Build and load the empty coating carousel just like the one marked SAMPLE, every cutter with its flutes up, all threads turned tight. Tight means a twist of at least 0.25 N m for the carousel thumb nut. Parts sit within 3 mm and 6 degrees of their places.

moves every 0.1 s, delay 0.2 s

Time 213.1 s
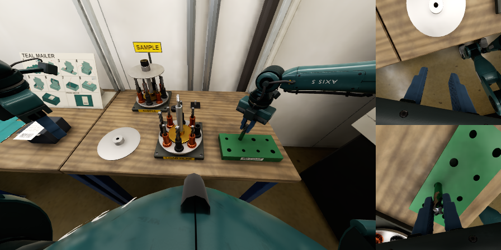C546 R556594334500600500568500426015e607517283 L408567304500600500584500446036e364532246

R456475505500511500500
R452479504500512500500
R451480505500513500500
R451482505500513500500e459486516
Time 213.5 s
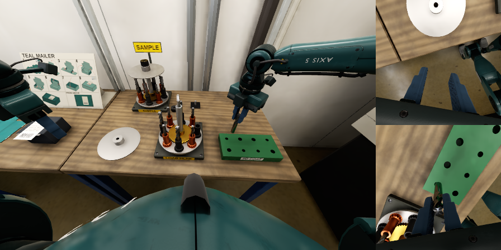C546 R540582336500600500557500418015e595510290 L408567304500600500584500446036e364532246

R451484505500512500500
R453487505500511500500
R461492504500508500500
R475501502500505500500
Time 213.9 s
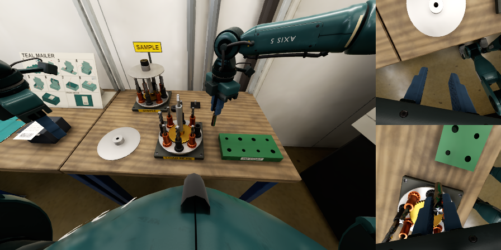C546 R518574338500600500540500408015e577505297 L408567304500600500584500446036e364532246

R487505501
R495504501
hold
hold
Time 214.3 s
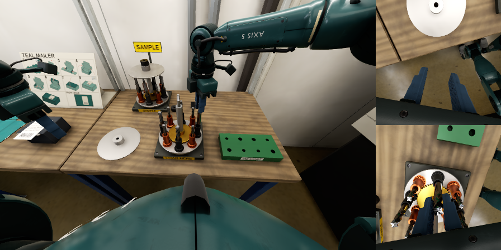C546 R508575339500600499534499406015e570506299 L408567304500600500584500446036e364532246

hold
R500500500
R500502500501500500500
R500503499
R500503499
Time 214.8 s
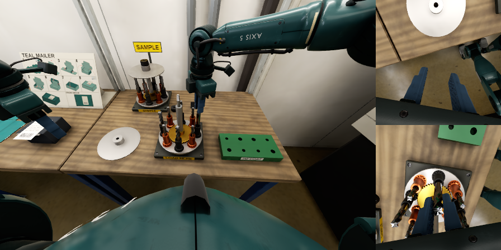C546 R508575339500600500534500406015e570506299 L408567304500600500584500446036e364532246

R500504500
R500504500
R500504500
R500505500
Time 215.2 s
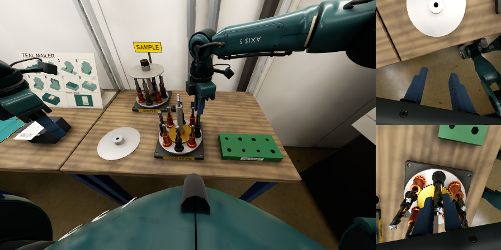C546 R508577339500600501534500406015e570507299 L408567304500600500584500446036e364532246

R500505500
R500504499
R500504500
R500504500
